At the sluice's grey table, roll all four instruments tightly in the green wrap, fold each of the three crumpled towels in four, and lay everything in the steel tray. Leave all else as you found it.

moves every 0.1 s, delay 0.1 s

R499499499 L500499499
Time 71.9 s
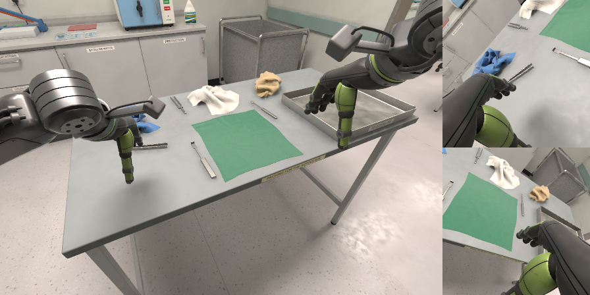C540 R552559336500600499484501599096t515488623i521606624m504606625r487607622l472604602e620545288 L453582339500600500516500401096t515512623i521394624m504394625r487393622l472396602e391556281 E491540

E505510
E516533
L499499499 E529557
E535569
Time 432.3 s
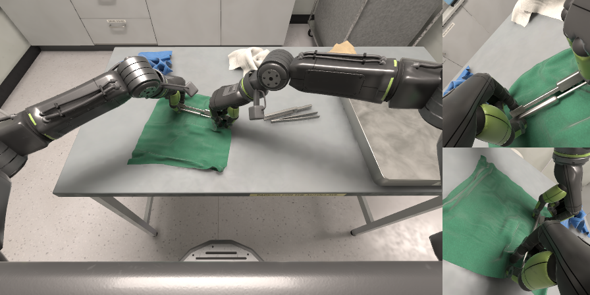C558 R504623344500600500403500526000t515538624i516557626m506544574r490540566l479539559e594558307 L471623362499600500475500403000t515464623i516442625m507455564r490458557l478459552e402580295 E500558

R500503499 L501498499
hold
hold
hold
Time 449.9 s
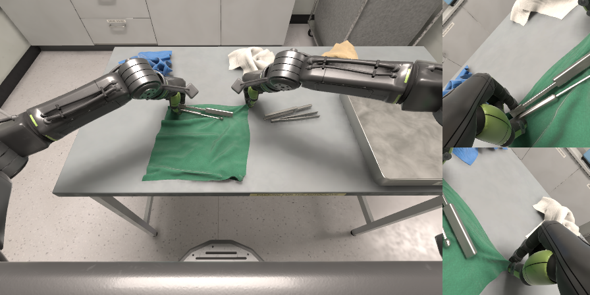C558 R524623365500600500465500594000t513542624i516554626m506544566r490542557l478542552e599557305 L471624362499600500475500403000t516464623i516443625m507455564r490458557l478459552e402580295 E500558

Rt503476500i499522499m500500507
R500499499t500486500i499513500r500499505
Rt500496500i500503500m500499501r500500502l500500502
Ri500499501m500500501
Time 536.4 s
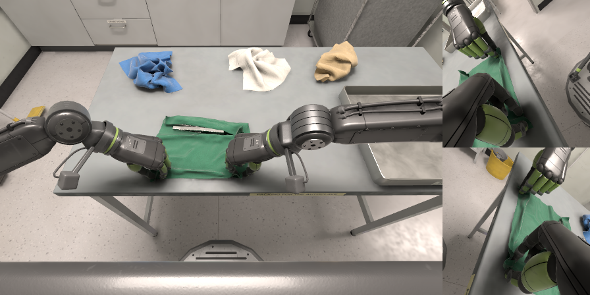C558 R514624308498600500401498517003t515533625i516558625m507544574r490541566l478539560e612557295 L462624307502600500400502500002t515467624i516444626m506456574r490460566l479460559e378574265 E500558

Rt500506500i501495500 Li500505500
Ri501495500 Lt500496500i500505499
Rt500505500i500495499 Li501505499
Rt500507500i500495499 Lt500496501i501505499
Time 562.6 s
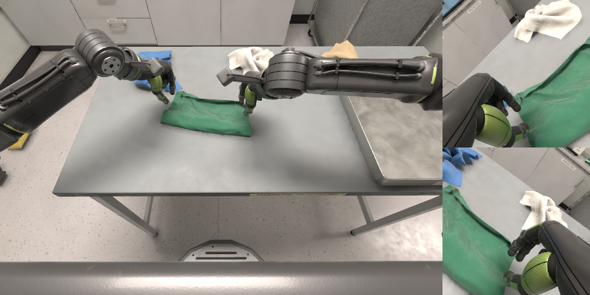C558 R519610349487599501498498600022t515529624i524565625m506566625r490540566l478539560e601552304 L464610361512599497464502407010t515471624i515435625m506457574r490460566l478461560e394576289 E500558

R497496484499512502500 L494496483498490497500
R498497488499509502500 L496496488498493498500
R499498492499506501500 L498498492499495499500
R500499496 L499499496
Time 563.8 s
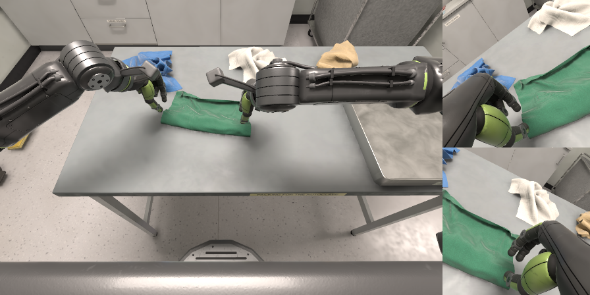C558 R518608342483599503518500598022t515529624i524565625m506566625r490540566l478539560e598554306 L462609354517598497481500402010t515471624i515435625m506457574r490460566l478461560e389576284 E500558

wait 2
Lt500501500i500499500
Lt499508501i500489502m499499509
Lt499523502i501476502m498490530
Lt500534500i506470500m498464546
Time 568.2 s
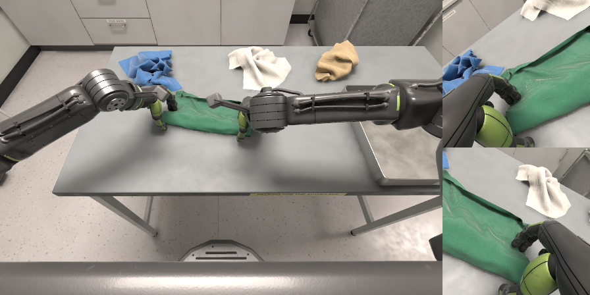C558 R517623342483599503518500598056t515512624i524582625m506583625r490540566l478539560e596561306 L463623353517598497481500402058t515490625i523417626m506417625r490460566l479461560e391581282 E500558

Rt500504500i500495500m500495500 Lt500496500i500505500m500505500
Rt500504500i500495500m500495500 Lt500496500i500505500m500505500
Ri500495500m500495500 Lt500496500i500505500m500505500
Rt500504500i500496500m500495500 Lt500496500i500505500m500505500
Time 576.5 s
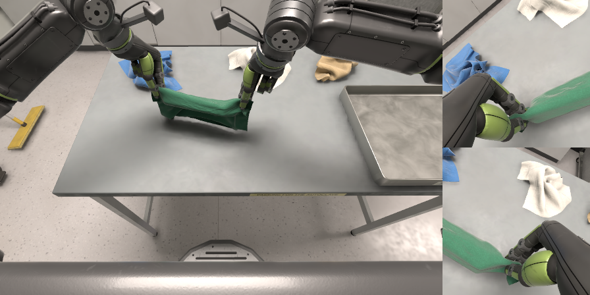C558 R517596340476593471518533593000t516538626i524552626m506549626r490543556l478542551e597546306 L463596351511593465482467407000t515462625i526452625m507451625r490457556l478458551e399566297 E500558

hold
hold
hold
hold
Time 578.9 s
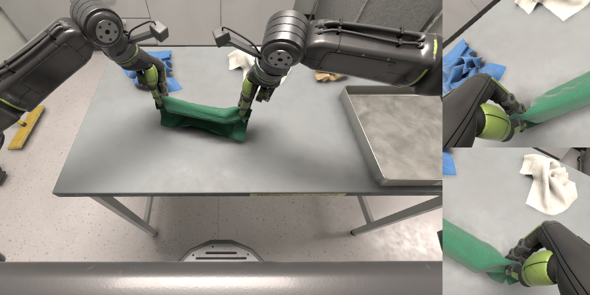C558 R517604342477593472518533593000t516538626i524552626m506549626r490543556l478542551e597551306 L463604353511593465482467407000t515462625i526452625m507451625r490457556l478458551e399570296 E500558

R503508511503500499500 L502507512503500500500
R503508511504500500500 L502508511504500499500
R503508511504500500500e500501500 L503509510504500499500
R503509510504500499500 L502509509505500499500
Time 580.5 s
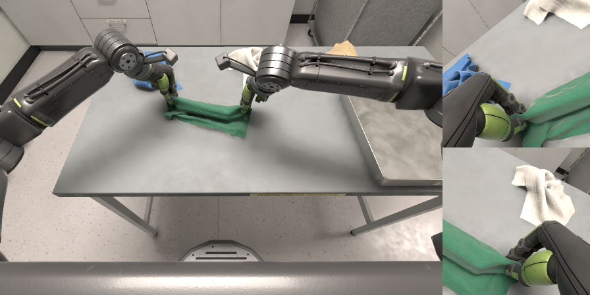C558 R519618355480597489518514597000t516538626i524552626m506549627r490543556l478542551e596557306 L466618366514598484481486403000t515462625i526452625m507451625r490457556l478458551e402578295 E500558

hold
R500500499502500500500 L500499499502500500500
R501501499505500499500 L500501499504500499500
R501503500508500498500 L500504499507500498500
R501505500511500498500 L500504500511500498500
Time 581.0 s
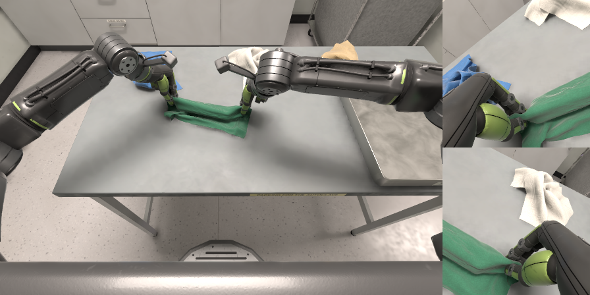C558 R519618355481598494518509598000t516538626i524552626m506549627r490543556l478542551e596558306 L465619366515598488481490402000t515462625i526452625m507451625r490457556l478458551e401579294 E500558

R501506498513500497500 L500505499514500498500
R501505497515500497500 L500504498516500497500
R500504497517500497500e497508500 L500503498516500496500
R500503497517501497500 L500502497516500496500
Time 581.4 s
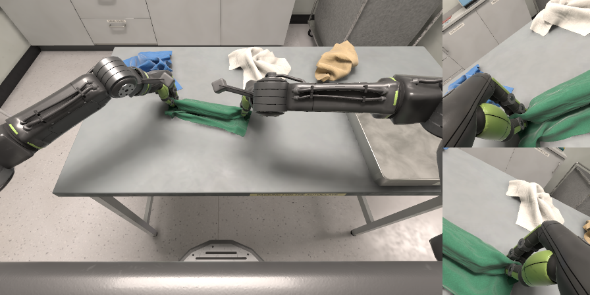C558 R520621356485598514518488598000t516538626i524551626m506549627r490543556l478542551e596561306 L466621367519598508481512403000t515462625i526452625m507451625r490457556l478458551e397583288 E500558

R500501497517500497500 L499502496517499497500e491511481
R500501496516500496500 L499501496517499497500
R500502495516500496500 L499500496517500497500
R500501496517500497500 L499501496517500497500
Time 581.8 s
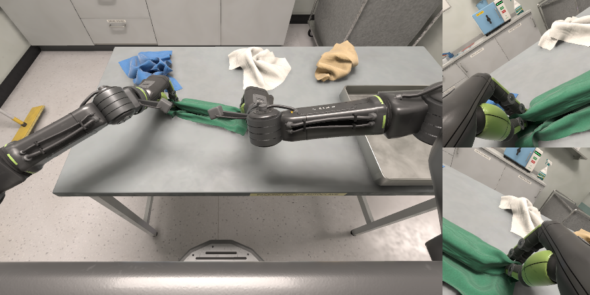C558 R519621356490592538517464592000t516538626i524551626m506549627r490543556l478542551e595565306 L466621367524592532483537409000t515462625i526452625m507451625r490457556l478458551e393588280 E500558

R500501496517500497500 L500501495517500497500
R500501495517500496500e490512501 L500501495517500497500
R500501495517500496500e489510502 L499501496516500497500
R500501496516500497500 L499501496516500497500
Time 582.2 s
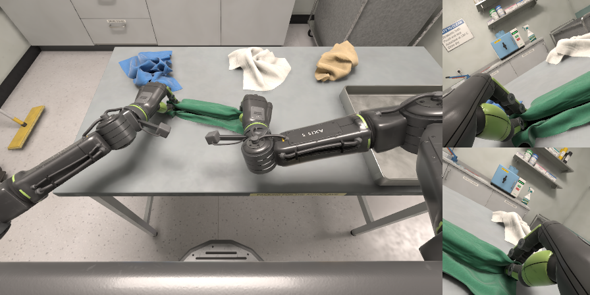C558 R519622355494579560515441579000t516539625i524552626m506549626r490543556l478542551e592572306 L466622366528579554485559421000t515462625i526452625m507451625r490457556l478458551e393597269 E500558

R500502496514500498500 L499500496515500497500
R500501496512500498500 L499501496513499498500
R500500497509500498500 L500500497509499499500
R500500498506500499500 L500500498506500499500
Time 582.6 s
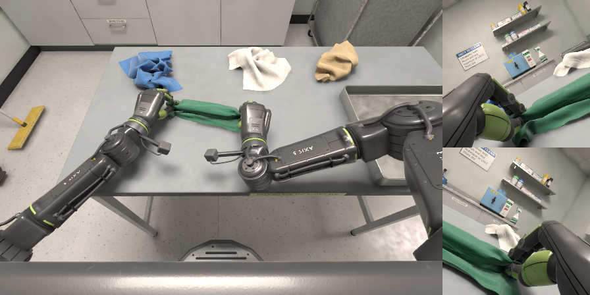C558 R519622354496567574513427567000t516539625i524552626m506549626r490543556l478542551e588577306 L465622365531567567487573433000t515462625i526452625m507451625r490457556l478458551e400609257 E500558

hold
hold
hold
hold
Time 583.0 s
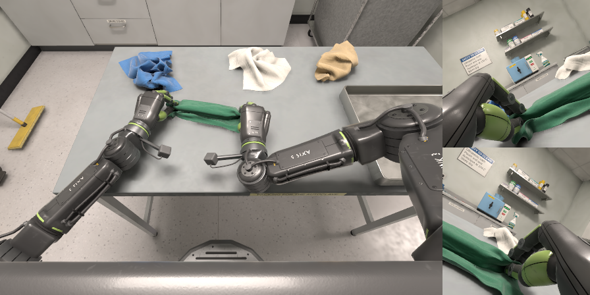C558 R519622354496563577512424563000t516539625i524552626m506549626r490543556l478542551e587578306 L465622365532563571488577437000t515462625i526452625m507451625r490457556l478458551e403613254 E500558

R501499499
R502499500
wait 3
R501498500t503535482i495484492m498484489r500500501l500500501
R501497501t501517492i498496497m499497495r500500503
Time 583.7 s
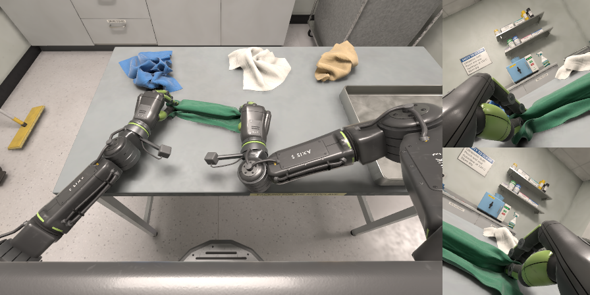C558 R519622354496563577512424563000t516539625i524552626m506549626r490543556l478542551e587578306 L465622365532563571488577437000t515462625i526452625m507451625r490457556l478458551e403613254 E500558

R501496502t499496498i500511500m500513499r500498507l501498505
R501496502t497487499i498515500m500517499r500497508l501498508
R501496501t497483500i499515499m501518500r500498506 L500499499
R501496501t498488501i499509500m500510501r500499503l500499504
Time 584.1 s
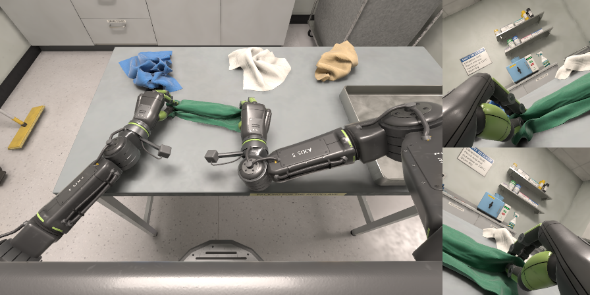C558 R519621355496563577512424563008t516537623i525560626m506559625r490541562l479540555e588577306 L465622365532563571488577437000t515462625i526452625m507451625r490457556l478458551e403613254 E500558

Rt500496501i499502500m500503501r500500502e498496502
Rm500499500
hold
R500499499t500501500m500499500
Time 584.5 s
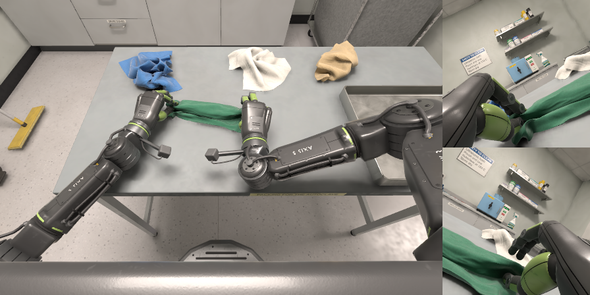C558 R520620356496563577512423563028t515525625i524568626m506568626r490540566l478539559e588576306 L465622365532563571488577437000t515462625i526452625m507451625r490457556l478458551e403613254 E500558

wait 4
R500499499
hold
hold
R500498498t500496500i500504500m500504500
R500496497t500484500i500516500m500516500
R501494495t500484500i500516500m500516500
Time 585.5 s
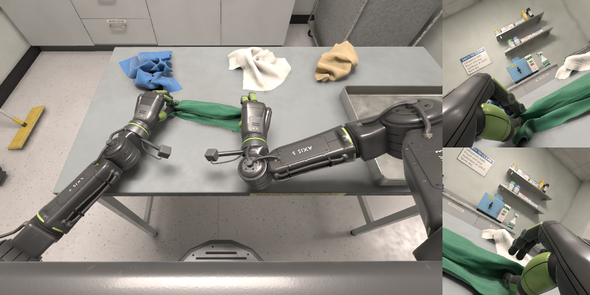C558 R519620355496563577512424563030t515524625i524569626m506570626r490540566l478539559e587576306 L465622365532563571488577437000t515462625i526452625m507451625r490457556l478458551e403613254 E500558

R501492493
R501491491t500490500
R501490491t500492499
R501490492498500500500t500498500
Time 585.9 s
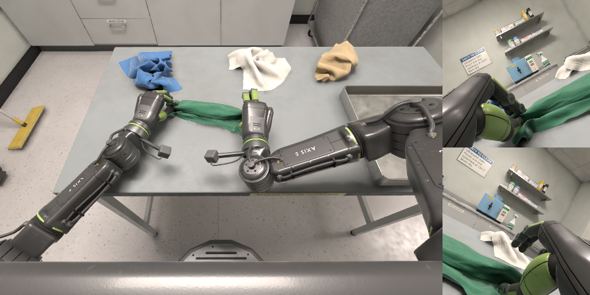C558 R520617352496563577512424563060t515509625i524584625m506584626r490540566l478539559e588575306 L465622365532563571488577437000t515462625i526452625m507451625r490457556l478458551e403613254 E500558

R501490494496500500500t500501500
R501491496493501501500
R500492498489501503500e506489501
R500493501486500503500e508486501
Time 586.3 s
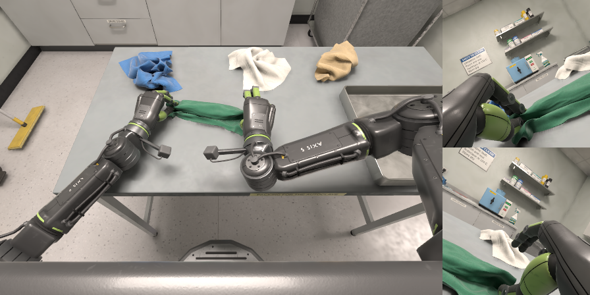C558 R520614350497568573513428568061t515508625i524584625m506584626r490540566l478539559e590573306 L465622365532563571488577437000t515462625i526452625m507451625r490457556l478458551e403613254 E500558

R500494502484500503500e509486500
R499495502483500503500e507487500
R499494503483500504500e509487499
R500494503483499504500e508488498
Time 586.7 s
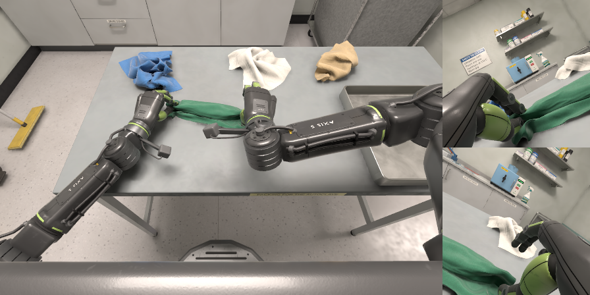C558 R519612351493585553516449584060t515509625i524584625m506584626r490540566l478539559e593567306 L465622365532563571488577437000t515462625i526452625m507451625r490457556l478458551e403613254 E500558

R500495503484500504500e507488499
R500496503484500503500e505487500
R500495503483500503500
R500496504483500503500
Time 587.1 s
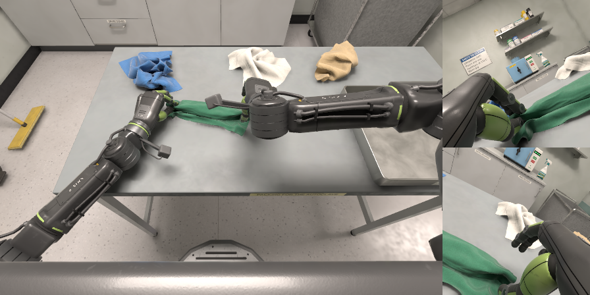C558 R519611352488595530518472594060t515509625i524584625m506584626r490540566l478539559e596562306 L465622365532563571488577437000t515462625i526452625m507451625r490457556l478458551e403613254 E500558

R501498505483500504500
R502499505483500504500
R502500506483500503500
R502500507483500503500
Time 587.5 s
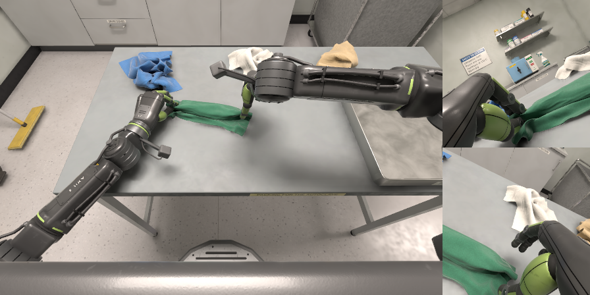C558 R519611353483598505519499598060t515509625i524584625m506584626r490540566l478539559e597559306 L465622365532563571488577437000t515462625i526452625m507451625r490457556l478458551e403613254 E500558

R501500507484500504500e496494503
R502501506484500504500
R502501506483500503500
R501501506483500503500
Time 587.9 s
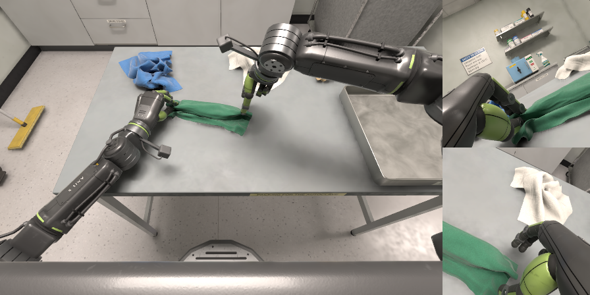C558 R520611356478595480518524595060t515509625i524584625m506584626r490540566l478539559e596556307 L465622365532563571488577437000t515462625i526452625m507451625r490457556l478458551e403613254 E500558

R501502506484500503500
R501501505486499503500
R501501504488500503500
R501500502492500502500
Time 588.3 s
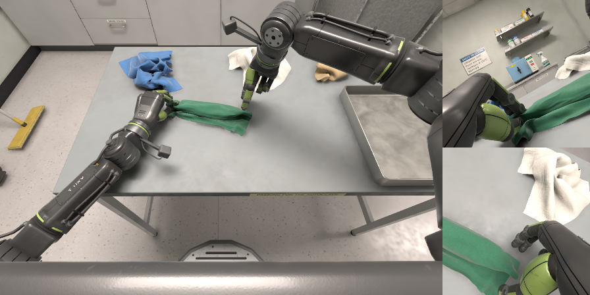C558 R520612358475587458516547587060t515509625i524584625m506584626r490540566l478539559e591557309 L465622365532563571488577437000t515462625i526452625m507451625r490457556l478458551e403613254 E500558

R502500501495500501500
R501500500
hold
hold
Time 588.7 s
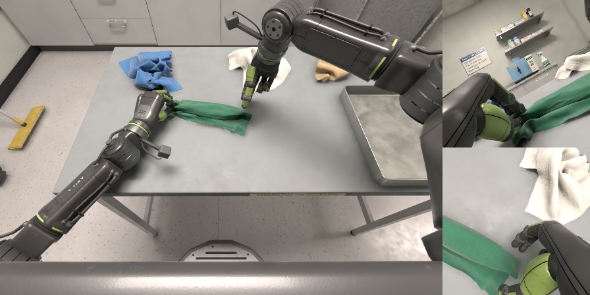C558 R520612358473584452516553583060t515509625i524584625m506584626r490540566l478539559e589558310 L465622365532563571488577437000t515462625i526452625m507451625r490457556l478458551e403613254 E500558

hold
R500500499
R500501499
R500504498
R501506497
R501507497
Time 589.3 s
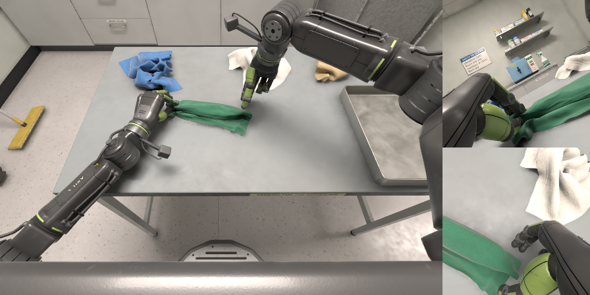C558 R520613358473584452516553583060t515509625i524584625m506584626r490540566l478539559e588559310 L465622365532563571488577437000t515462625i526452625m507451625r490457556l478458551e403613254 E500558

R500507497
R500507497
R500507497
R500505497
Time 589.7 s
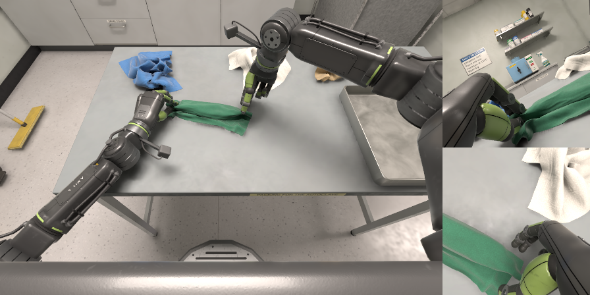C558 R520617357473584452516553583060t515509625i524584625m506584626r490540566l478539559e589560310 L465622365532563571488577437000t515462625i526452625m507451625r490457556l478458551e403613254 E500558

R500502498
hold
hold
R500500499t500504500i500495500m500495500
hold
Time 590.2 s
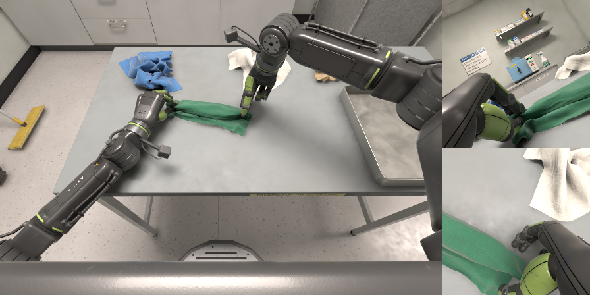C558 R520618357473584452516553583060t515509625i524584625m506584626r490540566l478539559e589561310 L465622365532563571488577437000t515462625i526452625m507451625r490457556l478458551e403613254 E500558

R500501499t500504500i500495500m500495500
Rt500504500i500495500m500494500
R501500499t500504500i500495500m500494500
R501500499t500504500i500495500m500494500
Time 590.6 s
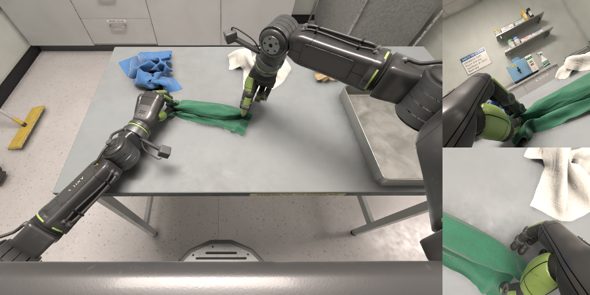C558 R519619356473584452516553583050t515513625i524578626m506578626r490540566l478539559e589562310 L465622365532563571488577437000t515462625i526452625m507451625r490457556l478458551e403613254 E500558

R501501499t500504500i500495500m500494500
R500501499t500504500i500494500m500494500
R500501500t500505500i500495500m500494500
Rt500505500i500494500m500494500
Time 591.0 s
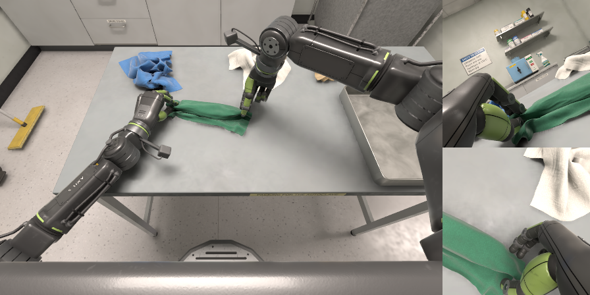C558 R520620357473584452516553583038t515518625i524571626m506570626r490540566l478539559e589562309 L465622365532563571488577437000t515462625i526452625m507451625r490457556l478458551e403613254 E500558

R500500499t500505500i500494500m500494500
R500501499t500506500i500494500m500494500e499497501
Rt500506500i500494500m500494500
R501500499t500506500i500494500m500494500
